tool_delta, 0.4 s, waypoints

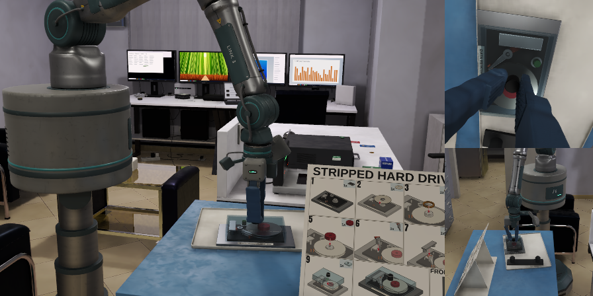R 83 395 1030, 1 100 0, 23 0 97, 18. Base. Camera 450, 0 22 98, 100 -1 0

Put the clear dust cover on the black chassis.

R501501515500500500491 B500500500
